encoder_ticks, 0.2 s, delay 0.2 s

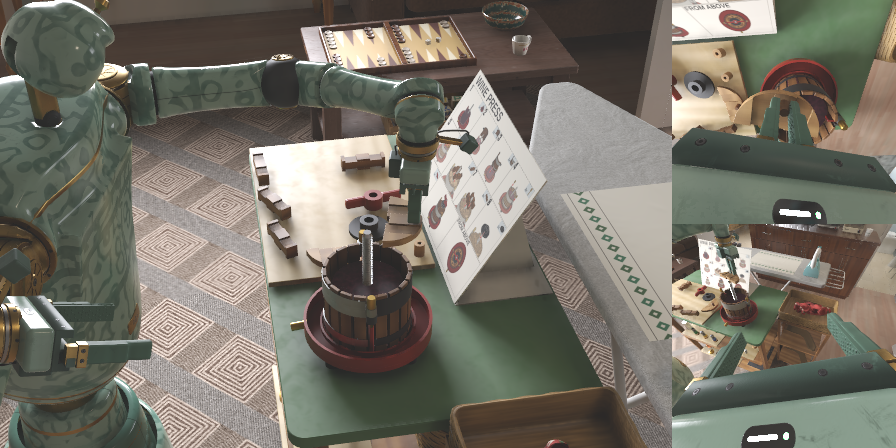R joints 9 56 78 136 -105 121 -52, 299 -378 451, 77 50 -38, 61 -75 26, 110. L joints 98 20 -77 60 -141 126 -8, 620 167 236, -1 0 -100, -4 -100 1, 13. Torso joints 281. Base. Camera 636 -1128 1172, -9 80 -60, 100 10 -3
2146,2686,2933,3593,855,3420,1452,110,3164,2281,1177,2735,440,3476,1961,13,281,0,0,2048

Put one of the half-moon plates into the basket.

2146,2686,2933,3593,856,3420,1453,110,3121,2242,1180,2781,436,3436,2190,0,281,0,0,2048
